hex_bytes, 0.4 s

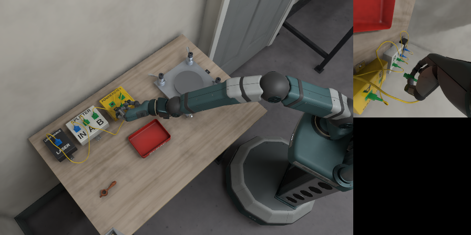R -161 1072 546, -71 35 61, -68 -10 -73, 1, tips 19 35 106, 19 57 108, 7 45 62. Base. Camera 1199, 6 91 42, 100 -6 0

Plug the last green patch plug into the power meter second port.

76F7DCB058927F2839FFF800800800800800800800800800800800800
